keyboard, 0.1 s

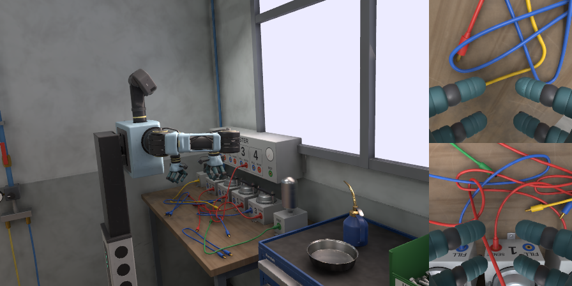R -28 476 1611, -1 100 -1, -44 0 90, 23, tips 18 -20 109, 19 20 109, -19 20 109, -19 -20 109. L -270 576 1949, -1 100 0, -62 -1 -79, 23, tips 19 19 109, 19 -20 109, -19 -20 109, -19 20 109. Base. Camera 674, -1 17 99, 100 7 0

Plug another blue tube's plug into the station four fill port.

R> a3 r1 s1 x1 L> a2 r1 s1 x1 B -17 -1 0.1
